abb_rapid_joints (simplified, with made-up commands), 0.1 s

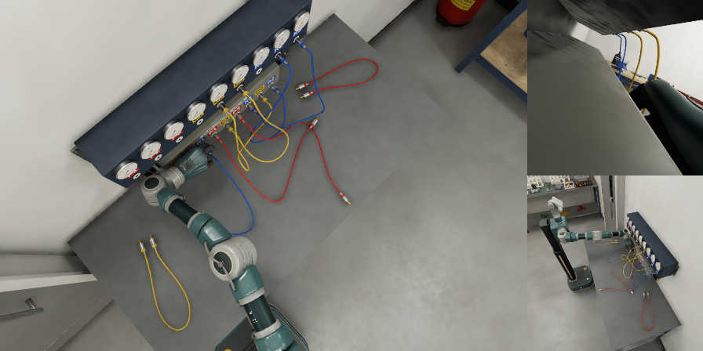R joints 95 21 -128 38 -128 96 -57, 710 -435 173, 12 -61 -79, -20 -79 58, 9, tips 13 30 125, 24 53 126, 7 56 125, -10 43 56, -22 42 51. Torso joints 684. Base. Camera 327 -328 1322, 16 -15 -97, -69 -72 0
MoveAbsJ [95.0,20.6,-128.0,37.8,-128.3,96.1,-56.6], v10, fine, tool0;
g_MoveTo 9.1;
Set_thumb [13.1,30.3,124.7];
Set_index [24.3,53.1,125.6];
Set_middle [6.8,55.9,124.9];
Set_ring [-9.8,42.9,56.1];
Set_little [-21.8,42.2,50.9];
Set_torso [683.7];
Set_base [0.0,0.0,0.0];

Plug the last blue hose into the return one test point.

MoveAbsJ [93.8,19.0,-127.8,34.0,-128.3,94.9,-57.9], v200, fine, tool0;
g_MoveTo 0.2;
Set_thumb [22.8,73.2,102.7];
Set_index [18.3,30.3,114.7];
Set_middle [4.8,36.9,113.9];
Set_ring [-9.9,43.1,56.1];
Set_little [-21.3,41.9,51.1];
Set_base [0.1,-0.1,0.0];
